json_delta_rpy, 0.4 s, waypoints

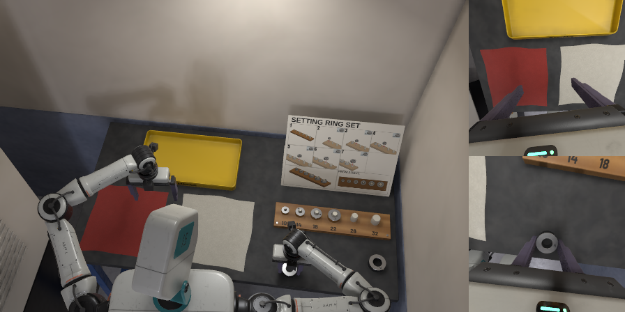R 292 -349 15, 0 0 -100, -11 -99 0, 53. L 497 127 170, 0 0 -100, 0 -100 0, 128. Base. Camera -332 -199 1739, 54 3 -84, 3 -100 -2

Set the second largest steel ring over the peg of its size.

{"right": {"position": {"x": 0.0, "y": 0.0, "z": 6.4}, "grip": 0.34}, "left": {"position": {"x": 0.0, "y": 0.1, "z": 0.0}}, "base": {"forward": 0.2, "left": 0.0, "turn_left": 0.0}}
